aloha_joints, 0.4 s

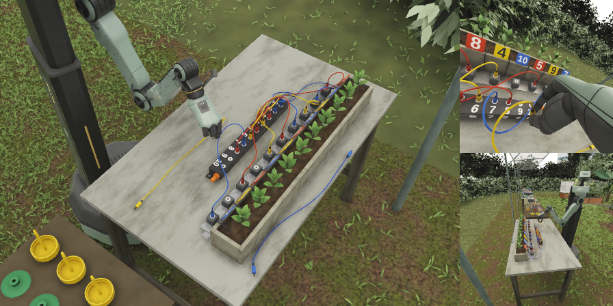R joints 71 24 121 -12 -109 21, 242 -530 939, 10 -1 -100, -14 -99 0, 0, tips 20 44 148, 22 70 150, 9 54 76, -14 52 67. Torso joints 552. Base. Camera -380 -1541 2270, 36 52 -77, 83 -56 0
[1.243, 0.411, 2.119, -0.212, -1.900, 0.365, 0.00, 0.020, 0.044, 0.148, 0.022, 0.070, 0.150, 0.009, 0.054, 0.076, -0.014, 0.052, 0.067, 0.552, 0.000, 0.000, 0.000]

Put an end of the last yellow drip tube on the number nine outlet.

[1.232, 0.339, 2.054, -0.257, -1.677, 0.901, 0.00, 0.021, 0.055, 0.144, 0.023, 0.059, 0.146, 0.008, 0.054, 0.076, -0.014, 0.052, 0.068, 0.552, 0.000, 0.000, 0.000]
